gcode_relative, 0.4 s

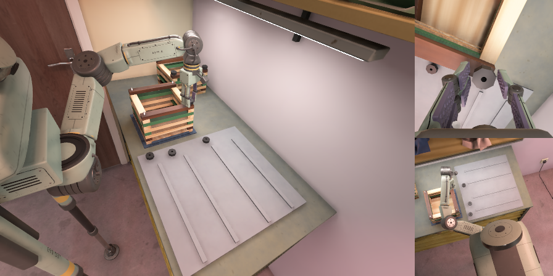R 698 216 192, 0 0 -100, 92 38 0, 43. Base. Camera 357 -448 674, 41 59 -69, 86 -49 10

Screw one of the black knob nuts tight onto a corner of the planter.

G91 G1 X-0.2 Y-0.5 Z-0.4 A0.0 B-0.1 C25.3 S22.2
